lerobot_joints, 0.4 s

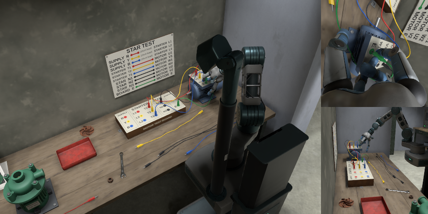R joints 71 -38 23 114 -29 10 1, 596 -281 935, 65 15 -75, 73 -39 56, 51, tips 0 -94 157, 24 0 161, 0 -24 98, 2 0 147. Torso joints 570. Base. Camera -532 624 2006, 67 -32 -67, -49 -87 -7
{"j1.pos": 71.3, "j2.pos": -38.2, "j3.pos": 23.3, "j4.pos": 113.7, "j5.pos": -28.9, "j6.pos": 10.0, "j7.pos": 0.8, "grip.pos": 32, "thumb_x.pos": 0.0, "thumb_y.pos": -93.8, "thumb_z.pos": 156.9, "index_x.pos": 24.4, "index_y.pos": 0.0, "index_z.pos": 160.8, "middle_x.pos": 0.0, "middle_y.pos": -23.7, "middle_z.pos": 98.1, "ring_x.pos": 2.1, "ring_y.pos": 0.0, "ring_z.pos": 147.4, "t1.pos": 570.4, "forward.pos": 0.0, "left.pos": 0.0, "turn_left.pos": 0.0}

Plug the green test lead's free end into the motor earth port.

{"j1.pos": 69.9, "j2.pos": -44.5, "j3.pos": 18.3, "j4.pos": 121.6, "j5.pos": -16.2, "j6.pos": 1.1, "j7.pos": 14.0, "grip.pos": 32, "thumb_x.pos": 0.0, "thumb_y.pos": -94.0, "thumb_z.pos": 156.9, "index_x.pos": 6.5, "index_y.pos": 0.0, "index_z.pos": 153.0, "middle_x.pos": 0.0, "middle_y.pos": -23.9, "middle_z.pos": 97.9, "ring_x.pos": 10.2, "ring_y.pos": 0.0, "ring_z.pos": 141.7, "t1.pos": 570.6, "forward.pos": 0.0, "left.pos": 0.0, "turn_left.pos": 0.0}
